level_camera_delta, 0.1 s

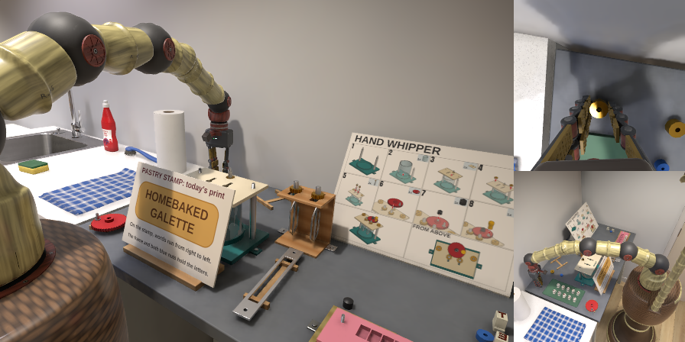R -128 423 1152, 0 100 -1, 92 0 -40, 29. Base. Camera 448, 1 33 95, 100 -3 0

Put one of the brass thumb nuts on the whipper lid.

R501488500500499500471 B500500500
